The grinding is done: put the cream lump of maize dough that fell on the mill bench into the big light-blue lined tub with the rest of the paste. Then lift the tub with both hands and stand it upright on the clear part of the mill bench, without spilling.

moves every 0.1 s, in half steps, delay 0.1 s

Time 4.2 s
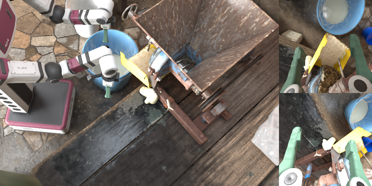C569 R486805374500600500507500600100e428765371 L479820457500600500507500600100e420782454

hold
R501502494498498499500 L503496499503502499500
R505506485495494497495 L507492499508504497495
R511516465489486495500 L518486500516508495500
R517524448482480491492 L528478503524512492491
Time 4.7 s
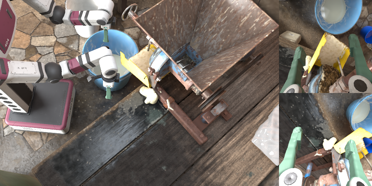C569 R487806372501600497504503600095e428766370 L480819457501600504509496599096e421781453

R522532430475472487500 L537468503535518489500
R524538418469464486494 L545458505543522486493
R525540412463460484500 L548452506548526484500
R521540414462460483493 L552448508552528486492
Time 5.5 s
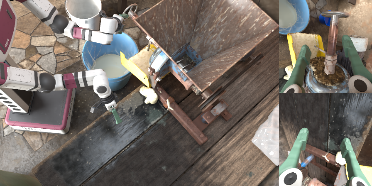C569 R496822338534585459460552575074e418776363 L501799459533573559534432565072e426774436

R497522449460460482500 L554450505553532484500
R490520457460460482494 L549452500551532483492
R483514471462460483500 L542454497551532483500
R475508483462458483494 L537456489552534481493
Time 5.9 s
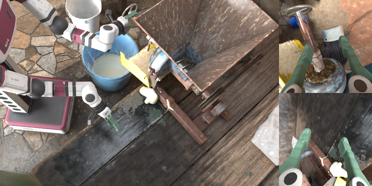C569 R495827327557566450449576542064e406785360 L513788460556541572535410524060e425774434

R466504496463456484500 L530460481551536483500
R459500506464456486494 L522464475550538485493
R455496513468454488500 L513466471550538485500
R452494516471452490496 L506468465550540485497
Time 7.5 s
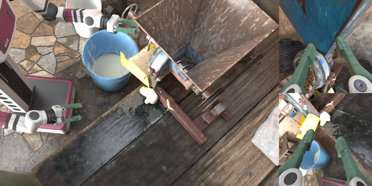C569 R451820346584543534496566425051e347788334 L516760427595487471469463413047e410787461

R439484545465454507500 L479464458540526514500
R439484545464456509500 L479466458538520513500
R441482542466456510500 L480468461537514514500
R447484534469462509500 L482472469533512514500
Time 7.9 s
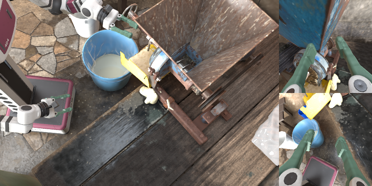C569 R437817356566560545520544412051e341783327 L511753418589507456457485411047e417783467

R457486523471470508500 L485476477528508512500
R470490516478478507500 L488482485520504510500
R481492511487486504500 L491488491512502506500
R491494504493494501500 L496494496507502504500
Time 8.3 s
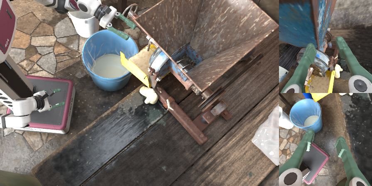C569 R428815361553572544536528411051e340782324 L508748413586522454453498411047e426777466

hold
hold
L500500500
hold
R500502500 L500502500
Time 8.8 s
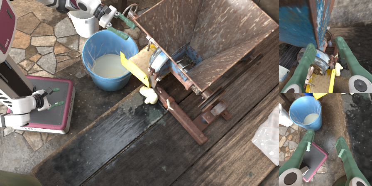C569 R427814361552573544537526411051e340782324 L508747413586524454453500412047e427776466

R500510500e502510501 L500510500e498510499
R500520500e503522499 L500520500e501522498
R502528501e501532498 L500528500e501530498
R502536501e501536498 L500536500e500536500
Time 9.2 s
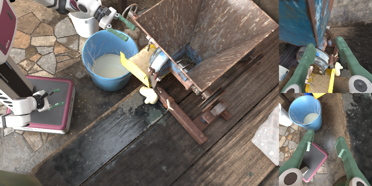C569 R427818361552573544537527411051e340784324 L508751413586524454453500412047e427778465

R500544500e499542502 L500544500e496544498
R499550502e497544505 L500550500e493548496
R499548502e497544505 L500548500e495546497
R500546500e499542502 L500544500e496544498
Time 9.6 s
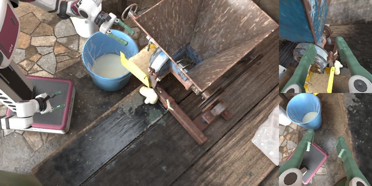C569 R427828361553573544537527411051e340793325 L508761413586524454453500412047e426788465

R500544500e500540500 L500542500e498542499
R500542500e500540500 L500542500e498542499
R498538499e500540496 L500538500e500540500
R498538499e500540496 L499540502e502540501
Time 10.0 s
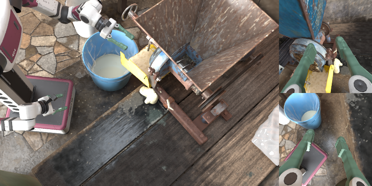C569 R427837361553573544537527411051e340802326 L508771413586524454453500412047e426797465

R500542500e501542498 L499542502e500542500
R500544500e502544501 L500544500e498544499
R500540500e501542498 L500540500e501542498
R500540500e501540498 L500540500e501540498
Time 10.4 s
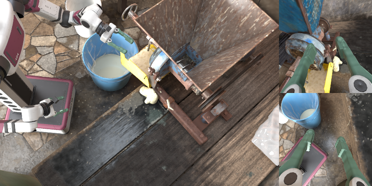C569 R427847361553573544537527411051e340811326 L508780413586524454453500412047e426806465

R500540500e501540498 L500538500e501540498
R499540502e500540500 L500540500e501540498
R500540500e500542500 L500542500e500542500
R500542500e501542498 L500542500e500542500
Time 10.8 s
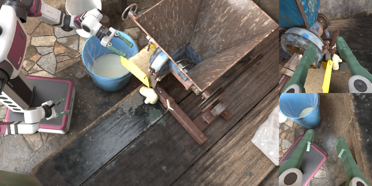C569 R427856361553573544537527411051e340820326 L508789413586524454453500412047e426815465

R500544500e500542500 L500542500e498542499
R500542500e500540500 L500540500e500540500
R500540500e501540498 L500540500e500540500
R500538500e502540496 L500540500e500540500
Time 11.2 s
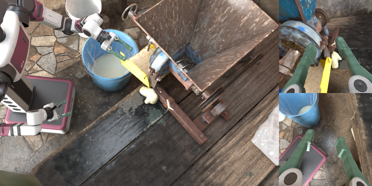C569 R427865361553573544537527411051e340830326 L508798413586524454453500412047e426825465

R500538500e501540498 L500538500e500540500
R500540500e500540500 L500540500e500540500
R500538500e501540498 L500538500e502540501
R500532500e504540493 L500532500e506536501
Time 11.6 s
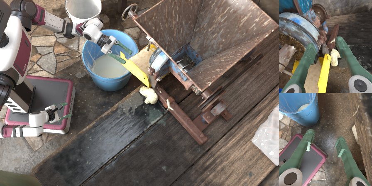C569 R427874361553573544537527411051e340839325 L508807413586524454453500412047e426834465

R500522500e503532490 L500520500e508526502
R500512500e503516495 L500512500e504514502
hold
hold
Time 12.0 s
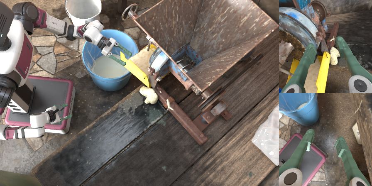C569 R427878361552573544537527411051e340845324 L508811413586524454453500412047e428839466

hold
R500504500 L500504500
R500512500e500512500 L500512500e500512500
R499522502e501524498 L500522500e500524500
R500530500e501532498 L500530500e500532500
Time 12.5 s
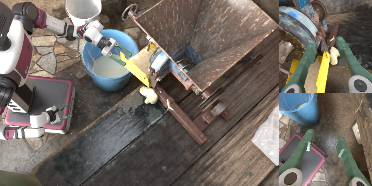C569 R427879361553573544537527411051e340846324 L508812413586524454453500412047e427841465

R500538500e501536498 L500536500e500536500
R500546500e499542502 L500544500e496544498
R500552500e498544508 L500552500e492548498
R500550500e499542506 L500550500e492546498
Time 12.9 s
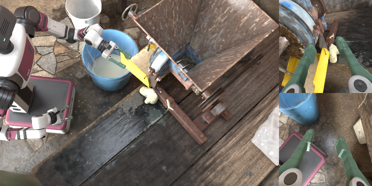C569 R427887361552573544537527411051e340854325 L508820413586524454453500412047e427849465

R499542502e499540502 L500544500e498542499
R499540502e501540498 L499540502e500540500
R500540500e501540498 L499540502e500540500
R500538500e502540496 L500538500e501540498
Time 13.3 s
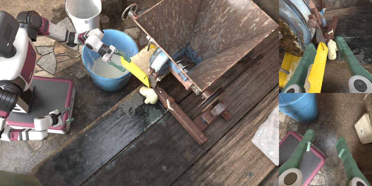C569 R427897361553573544537527411051e340864326 L508831413586524454453500412047e426858465

R500540500e501540498 L500540500e501540498
R500544500e500540500 L500542500e498542499
R500542500e501540498 L500542500e500542500
R500540500e501540498 L500542500e501542498
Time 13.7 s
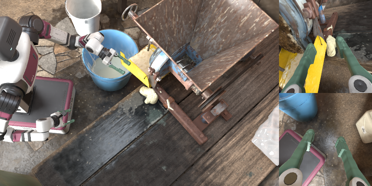C569 R427907361553573544537527411051e340873326 L508840413586524454453500412047e426868465

R500538500e501540498 L500538500e501540498
R500542500e500540500 L500540500e500540500
R500540500e501540498 L500538500e500540500
R500540500e501540498 L500540500e500540500
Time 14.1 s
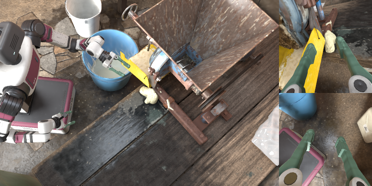C569 R427916361553573544537527411051e340882326 L508849413586524454453500412047e426877465

R500540500e501540498 L500540500e500542500
R500540500e501540498 L500542500e500542500
R500542500e500540500 L500542500e498542499
R500540500e500540500 L500540500e500540500
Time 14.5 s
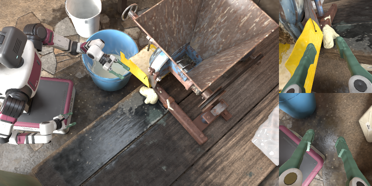C569 R427925361553573544537527411051e340891325 L508858413586524454453500412047e426886465

R497538501e501540498 L500538500e500540500
R498542499e501540498 L500540500e500542500
R500542500e501542498 L500542500e500542500
R500538500e502542496 L500538500e502540501
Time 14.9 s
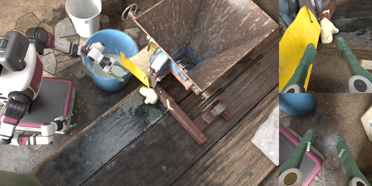C569 R427934361552573544537527411051e340900325 L508867413586524454453500412047e426895465

R500532500e505540491 L500532500e506536501
R500524500e505532491 L500522500e506528501
R500514500e502518496 L500514500e502516501
hold
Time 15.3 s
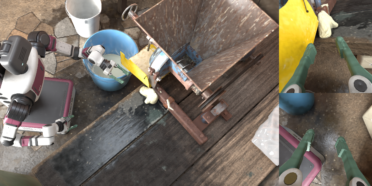C569 R427941361552573544537527411051e340908324 L508874413586524454453500412047e427902465

hold
hold
hold
hold
L509504496
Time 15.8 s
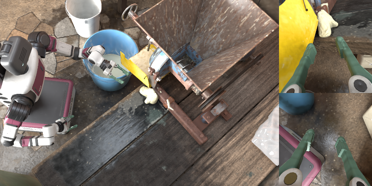C569 R427941361553573544537527411051e340909324 L508875413586524454453500412047e427903465

L519506489
L537512480
L552516473
L561518468
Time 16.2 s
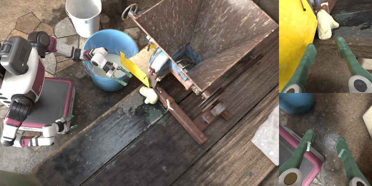C569 R427941361553573544537527411051e340909324 L514877409585524454453500412047e429902462

L564518467
L561518468500498500500
L555516472
L545512478501498498500
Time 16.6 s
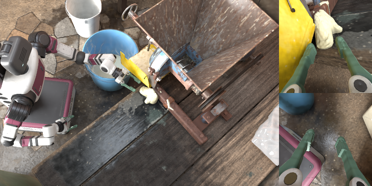C569 R427941361553573544537527411051e340909324 L528881402586525455453500412047e435897455

L537510480501496498500
L537510485500494500500
L539512489
L538510488500498500500
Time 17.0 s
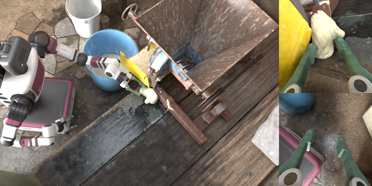C569 R427941361553573544537527411051e340909324 L535883397587524457456500410046e438893450

L531506491501496498500
L528506494
L522506496500500500463
hold
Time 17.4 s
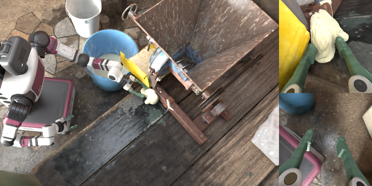C569 R427941361553573544537526411051e340909324 L539884395588523460458500409046e441889447

hold
hold
hold
hold
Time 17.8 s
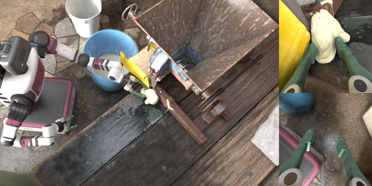C569 R427941361553573544537527411051e340909324 L540884395589523460459500409039e441889447

L507504499
R500502500
L502506496
hold
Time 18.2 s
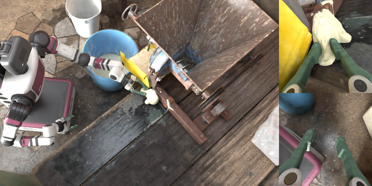C569 R427941361553573544537526411051e340909324 L541883396588523459458500409017e442887447

hold
hold
hold
L501502498500500504500
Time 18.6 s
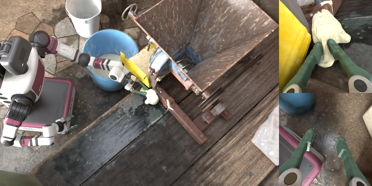C569 R427942361553573544537526411051e340909324 L541883395588523459458500409011e442887447

R502500501500498500500 L501496498502500505500
L498484495504502506500
L494470490504504509500
L492454489505506512500
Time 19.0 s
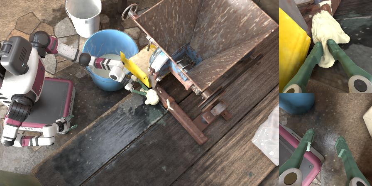C569 R427942361552573544538527411051e340909324 L541881394587528459457501410010e443886447

R498500499 L490448488507506513500
L489446486506506514500
L488446487506508514500
L488448489507508513500
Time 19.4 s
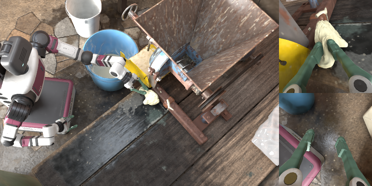C569 R427942361552573544538527411051e340909324 L539870391581538456453500412009e448877446

L488448487507506513500
L489446486507506513500
L489448486507506513500
L490454488505506512500
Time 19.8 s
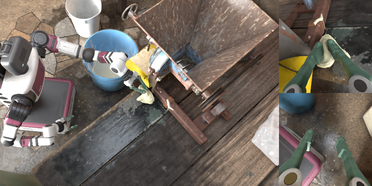C569 R427942361552573544538527411051e340909324 L536860389575549455448501414009e453865444

L491462491506504510500
L494472495504502506500
L497482496501502503500
L498492499
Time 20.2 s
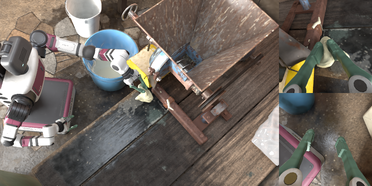C569 R427942361552573544538527411051e340909324 L535852387570555455446500416009e455854442

hold
L499498502500500500500
hold
hold
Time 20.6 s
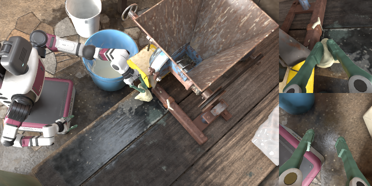C569 R427942361552573544538527411051e340909324 L535852387570556455446500416009e455852442

hold
L494496504500500500500
L487494507501500503500
L476492517499500506500
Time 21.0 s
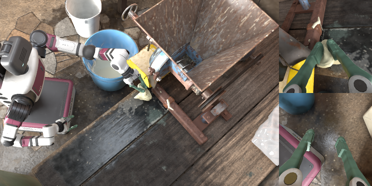C569 R427942361552573544538527411051e340909324 L534852387569556455446500416008e455853443

L462492526500500509500
L450498537501500512497
L437502549502500514500
L429514560503498517500
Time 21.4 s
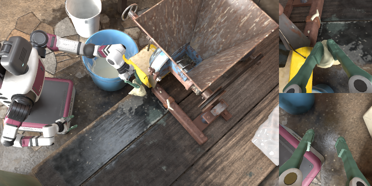C569 R427942361552573544538527411051e340909324 L525851394565561455446496416008e455856447

L426528566503498517500
L426542570504498518500
L428554571506496519500
L431566570506496519505
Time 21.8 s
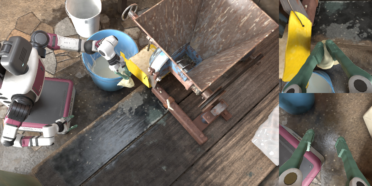C569 R427942361552573544538527411051e340909324 L509858409559569458448492415004e453865458

L436574569506496519500
L441580569508494520500
L442582567508494520500
L446584567508494520500
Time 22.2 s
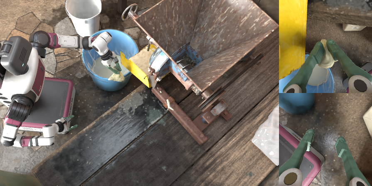C569 R427942361552573544538527411051e340909324 L496874424551578464453490412007e447877471

L450588569508492520500
L455590571508490520500
L459588571508490520500
L466586572511490519500
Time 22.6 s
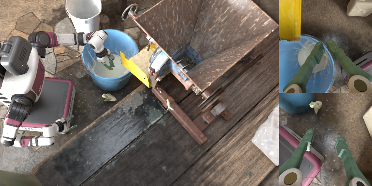C569 R427942361552573544538527411051e340909324 L485893439542586472461489409007e435887484

L470588572511490519500
L478590570509490518500
L483592570508488515500
L487594565508488515500
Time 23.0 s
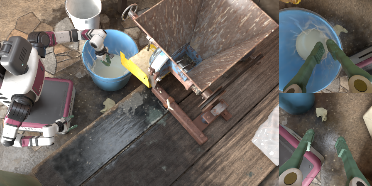C569 R427942361552573544538527411051e340909324 L479913455531593480469490405007e423893494

L491596563508488515500
L493600557507486513500
L494602555507486513500
L493602553507488513500
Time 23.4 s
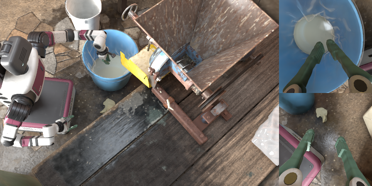C569 R427942361552573544538526411051e340909324 L478935468523597488480493402007e413898497

L494604548508488511500
L494602544509488509500
L492598538509488509500
L492594529507490508500
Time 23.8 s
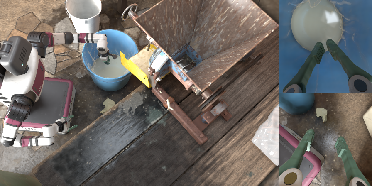C569 R427942361552573544538526411051e340909324 L476958479514599495489497401007e409903494

L495590520504494504500
L496582512504496502500
L498574504502498501500
L503562499
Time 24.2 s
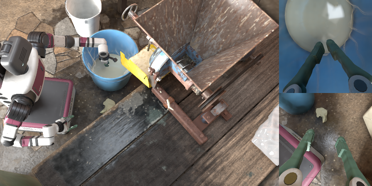C569 R427942361552573544538526411051e340909324 L474978483510599499494499400007e411905488

L503554499
L501544498
L498536499
L501528498
